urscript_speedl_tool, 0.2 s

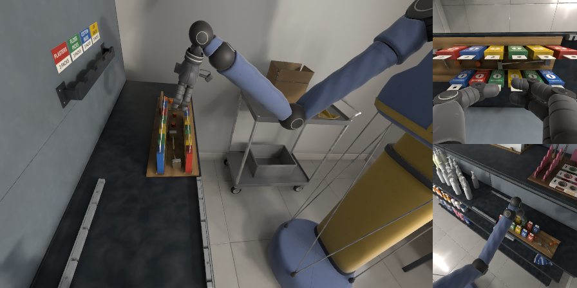R -92 396 704, -24 97 -1, 8 1 -100, 19, tips 0 -21 159, 15 20 160, -15 20 160. Base. Camera 583, 9 63 77, 99 -14 0

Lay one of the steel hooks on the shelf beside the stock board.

speedl(in_tool([-0.004, -0.015, 0.009, -0.02, 0.01, 0.00]), a=5)
rq_move(224)
set_thumb([0.000, 0.000, 0.000])
set_index([0.000, 0.000, 0.000])
set_middle([0.000, 0.000, 0.000])
set_base([0.074, -0.190, 0.14])
